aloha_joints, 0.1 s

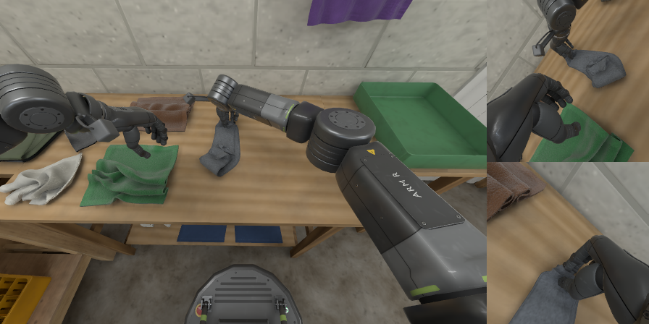R joints 90 -5 -90 47 -128 62 -121, 677 74 799, 1 0 -100, 100 5 1, 1, tips 15 34 124, 22 50 126, 6 50 127, -13 47 121, -28 49 109. L joints 88 71 -68 127 78 -69 27, 444 231 924, 0 0 -100, -87 49 0, 36, tips 15 -21 125, 21 -72 126, 4 -72 125, -12 -72 122, -28 -74 109. Torso joints 198. Base. Head 0 46. Camera 143 3 1272, 59 0 -81, 0 -100 0
[1.539, 1.234, -1.190, 2.209, 1.365, -1.202, 0.479, 0.37, 0.015, -0.021, 0.125, 0.021, -0.072, 0.126, 0.004, -0.072, 0.125, -0.012, -0.072, 0.122, -0.028, -0.074, 0.109, 1.571, -0.086, -1.578, 0.825, -2.228, 1.087, -2.116, 0.01, 0.015, 0.034, 0.124, 0.022, 0.050, 0.126, 0.006, 0.050, 0.127, -0.013, 0.047, 0.121, -0.028, 0.049, 0.109, 0.198, 0.000, 0.000, 0.000, 0.001, 0.799]

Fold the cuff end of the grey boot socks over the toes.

[1.540, 1.235, -1.190, 2.211, 1.365, -1.202, 0.480, 0.37, 0.015, -0.022, 0.125, 0.021, -0.072, 0.126, 0.004, -0.073, 0.125, -0.013, -0.072, 0.122, -0.028, -0.075, 0.109, 1.593, -0.045, -1.583, 0.929, -2.251, 1.116, -2.053, 0.00, 0.020, 0.074, 0.104, 0.018, 0.026, 0.114, 0.005, 0.036, 0.119, -0.013, 0.047, 0.121, -0.028, 0.049, 0.109, 0.198, 0.000, 0.000, 0.000, -0.002, 0.798]
